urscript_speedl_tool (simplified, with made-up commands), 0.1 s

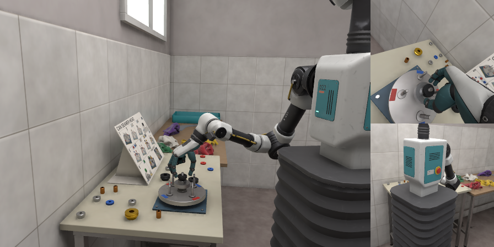R 1 413 1051, 0 100 1, -98 1 -18, 42, tips 15 19 124, 24 76 126, 6 76 125, -9 40 60, -22 40 54. Base. Camera 1379, 0 20 98, 100 -2 0

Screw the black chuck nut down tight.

speedl(in_tool([0.004, 0.003, 0.001, 0.00, 0.00, -1.80]), a=5)
rq_move(142)
set_thumb([0.000, 0.000, 0.000])
set_index([0.000, 0.000, 0.000])
set_middle([0.000, 0.000, 0.000])
set_ring([0.000, 0.009, 0.016])
set_little([-0.001, -0.006, 0.016])
set_base([0.000, 0.000, 0.00])
